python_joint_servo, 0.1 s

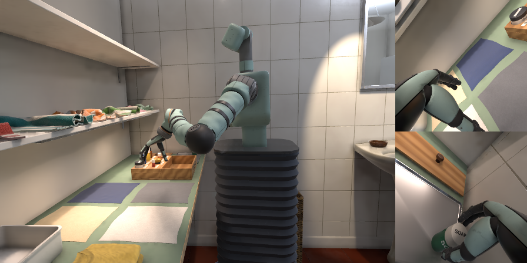R joints -1 53 9 76 71 -57 11, 401 -603 72, 0 0 -100, 97 -24 0, 54, tips 13 7 105, 18 73 105, 4 73 105. L joints 25 57 -36 133 61 -106 99, 398 231 183, 0 0 -100, -100 -10 0, 81, tips 13 10 103, 18 -89 104, 3 -90 105. Torso joints 343. Base. Camera 14 1196 438, 19 -97 -14, -98 -19 -4
right.servo_j([-0.019, 0.934, 0.166, 1.330, 1.243, -1.003, 0.195])
right.gripper.move(0.054)
right.move_thumb(0.013, 0.007, 0.105)
right.move_index(0.018, 0.073, 0.105)
right.move_middle(0.004, 0.073, 0.105)
left.servo_j([0.440, 0.998, -0.623, 2.315, 1.065, -1.847, 1.730])
left.gripper.move(0.081)
left.move_thumb(0.013, 0.010, 0.103)
left.move_index(0.018, -0.089, 0.104)
left.move_middle(0.003, -0.090, 0.105)
torso.move(0.343)
base.move(0.000, 0.000, 0.000)

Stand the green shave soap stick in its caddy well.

right.servo_j([-0.016, 0.929, 0.163, 1.322, 1.237, -0.996, 0.188])
right.gripper.move(0.055)
right.move_thumb(0.013, 0.005, 0.105)
right.move_index(0.018, 0.072, 0.105)
